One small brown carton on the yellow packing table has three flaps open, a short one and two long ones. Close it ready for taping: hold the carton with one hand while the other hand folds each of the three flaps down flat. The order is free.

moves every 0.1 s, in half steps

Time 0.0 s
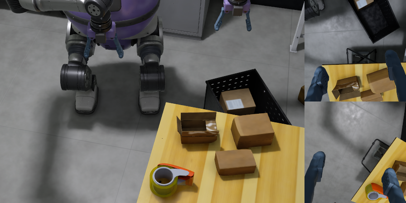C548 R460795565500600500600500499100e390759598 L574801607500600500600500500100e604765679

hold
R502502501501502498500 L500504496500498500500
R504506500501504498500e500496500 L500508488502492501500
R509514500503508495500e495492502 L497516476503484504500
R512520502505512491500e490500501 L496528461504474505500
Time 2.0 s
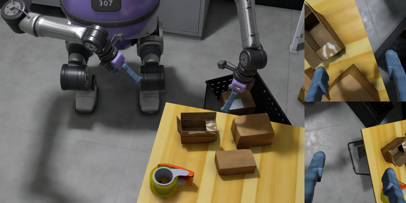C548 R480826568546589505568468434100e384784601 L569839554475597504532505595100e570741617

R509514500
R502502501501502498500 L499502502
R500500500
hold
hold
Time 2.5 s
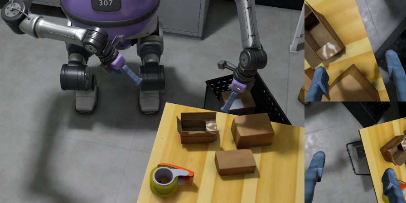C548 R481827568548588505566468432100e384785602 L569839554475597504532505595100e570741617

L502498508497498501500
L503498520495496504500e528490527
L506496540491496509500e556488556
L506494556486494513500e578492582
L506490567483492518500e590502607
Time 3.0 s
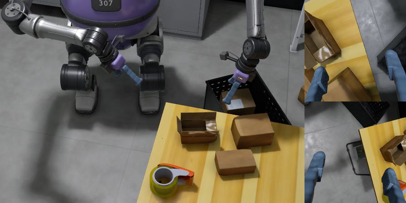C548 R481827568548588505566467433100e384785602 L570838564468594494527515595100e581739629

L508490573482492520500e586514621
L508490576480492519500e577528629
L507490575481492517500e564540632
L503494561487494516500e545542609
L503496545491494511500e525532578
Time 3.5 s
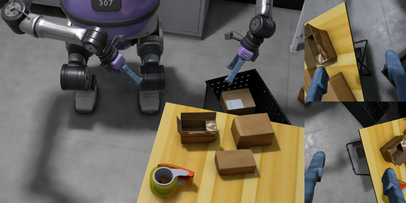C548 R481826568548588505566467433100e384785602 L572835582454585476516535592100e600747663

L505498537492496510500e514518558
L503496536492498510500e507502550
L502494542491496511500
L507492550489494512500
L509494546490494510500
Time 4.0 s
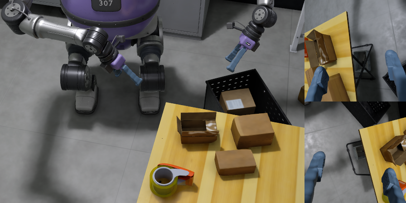C548 R481827568548588505566468433100e384785602 L573834592448578466509544589100e601744677

L507498533493496508500e498488529
L502500513498498504500e502504522
L499498490503498499500e504520505
L494500462508498498500e509540489
L491500433513498493500
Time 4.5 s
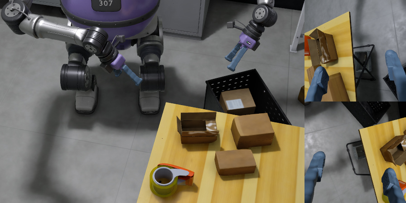C548 R481827568548588505566467433100e384785602 L572833591447578465506544590100e602747680

L491502422516498493500
L496504420516494493500e499666465
L501506420516492491500e477674446
L496510413517492489500e455646411
L491516408520492488500e443602388
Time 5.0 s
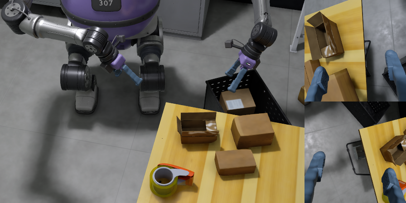C548 R481827568548588505566467433100e384785602 L571835568455586477503528596100e598787665

L489520409520492488500
L489522412518494487500
L491528417518494487500
L492534423518494487500
L497536432518494487500
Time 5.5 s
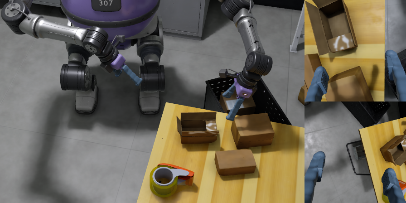C548 R481827568548588505566468433100e384785602 L568844546464593492498508600100e580796632

L498534442516496488500
L500524459509496491500
L500514475506498494500
L504506489
L503502495499500497500
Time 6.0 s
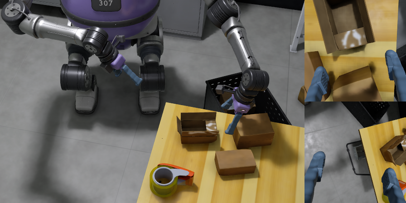C548 R481827568548588505566467433100e384785602 L568849538469595500497499600100e565790616

hold
hold
hold
hold
R502504501501502498500 L497514501
R504508502503508495500 L493530501
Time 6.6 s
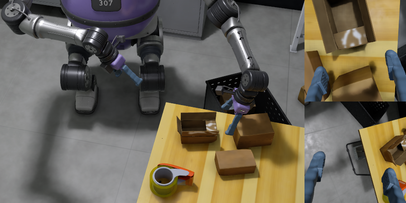C548 R481827568549587505565467431100e384786602 L567851538469595499497500600100e565790616

R508516502505514491500 L488548498
R512522502507520488500 L485558498
R515528502509526484500 L484556500
R518528501507528483500 L484546500
R518528501507528483500 L485532498
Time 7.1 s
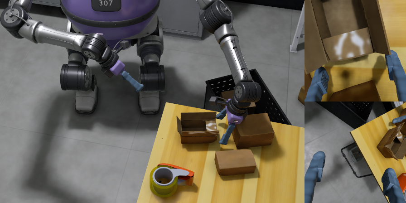C548 R485834568560580498544465417100e381793605 L563864538469595499497500600100e559794614

R518528501510528482500 L488522498
R520526502510528482500 L489514499
R520524502508528482500 L488512500
R521524500508530482500 L491510500
R519520499509528484500 L494506499
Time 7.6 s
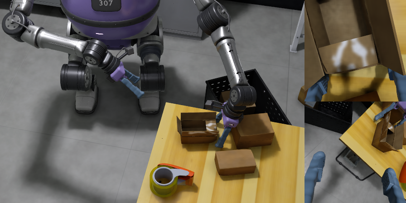C548 R491841568571570486513468406100e379803610 L560868538469595499497500600100e557795613

R513512498505516491500e497488494
R505504498e490444472
Re491426467
Re496424470
Re504422472
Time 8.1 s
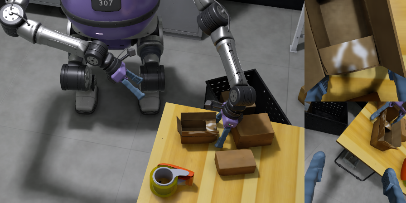C548 R492842568572568484508469405100e378790604 L560868538469595499497500600100e556796613

R499500502e512420475
Re516420479
Re522428485
Re529430489
Re530436491
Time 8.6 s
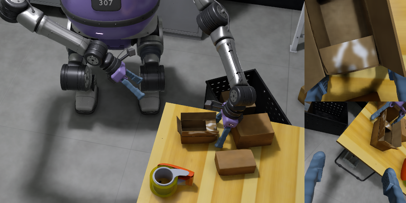C548 R491842568572568484508469405100e383770599 L560868538469595499497500600100e556795613

Re532444495 Le510506508
Re530452499
Re525462500
Re518476501
Re515480502
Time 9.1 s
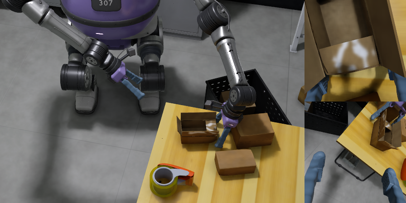C548 R491842568572568484508469405100e390758599 L560868538469595499496500600100e557795613

Re513488501
Re511486501
R500500500e511488501
Re506492501
Re509494500
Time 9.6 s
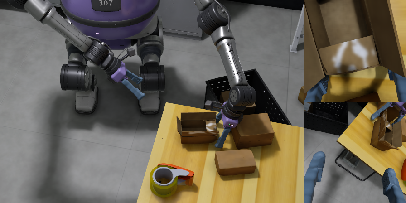C548 R491842568572568484508469405100e393755599 L560868538469595499496500600100e557795613

hold
Re504492502
hold
R502500501501502498500 L500500500500500500471
R510508499505512491500
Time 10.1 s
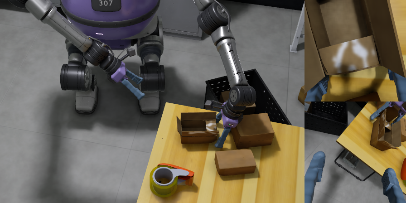C548 R492842568572567483506470405100e394753599 L560868538469595499496500600100e557795613

R519518499508524486500
R523520496509528484500e497548496
R523518496508528482500e488558498 L499500502
R522518494508530482500e491564500 L494500503500502500500
R523516495510530482500e496558503 L484500507500508500500
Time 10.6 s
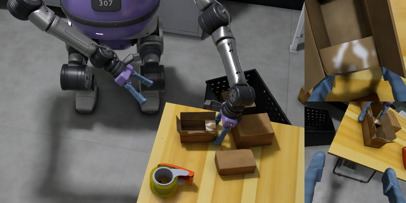C548 R498847567576557469477479405100e394766598 L559868538469595499498500600079e558796614

R523514495510530482500e497556505 L472500514500516500500
R523512495508530482500e505562507 L459500521500522500490
R524510493508528482500 L454500525499526502500
R524510493510528482500 L454500525499526502500
R522510494509526484500 L468500517500518500500
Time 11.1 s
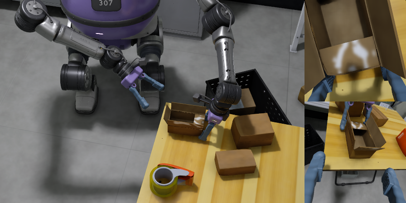C548 R505850565574549453449494414100e395782601 L548868544470595505519501598078e562801620

R521506495506522485500 L479500509500510500500
R514504496503516490500
R508502498503510495500e504528509
R505502498 L500500500
hold
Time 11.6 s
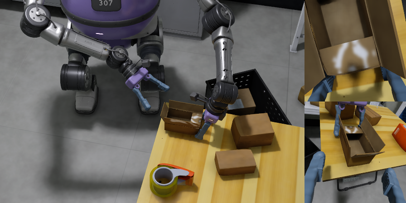C548 R508851564571546446440500420100e397791603 L546868545470595506522501598078e562802620

hold
hold
R513506498 L500500500500500500505
R526512494
R542516491
R550514489
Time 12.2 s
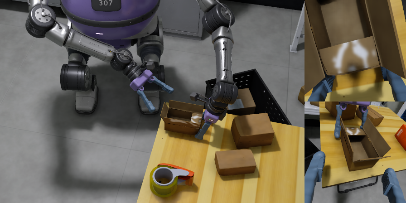C548 R512853563571545446440500420100e403793605 L546868545470595506522500598078e562802621

R557498488
R557482488
R551488490
R544504490
R531514494
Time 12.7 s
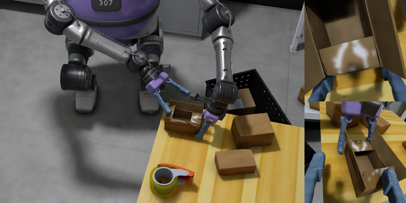C548 R528853560571546447440500420100e419792609 L546868545470595506522501598078e562802621

R516514495
R505514498
R501514498
hold
R499502502
